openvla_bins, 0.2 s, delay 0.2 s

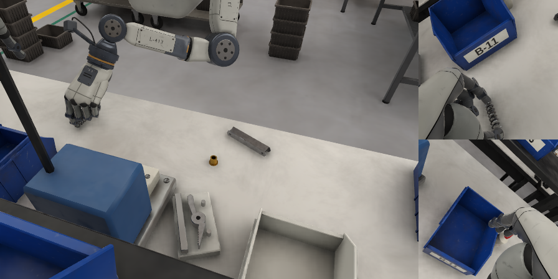R -392 -131 546, -2 71 70, -32 66 -68, 96, tips 15 -12 123, 21 106 124, 4 106 125, -13 107 122, -28 104 102. L -306 -58 733, -19 65 74, 39 -64 66, 22, tips 15 -23 124, 15 -75 125, 6 -43 72, -10 -40 64, -21 -39 58. Camera 483, 2 -72 -69

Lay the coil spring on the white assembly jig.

128 128 128 128 128 128 255 128 128 128 128 128 128 128 128 128 128 128 128 128 128 128 128 124 124 128 128 128 17 128 128 128 128 128 128 128 128 127 128 128 127 128 128 128
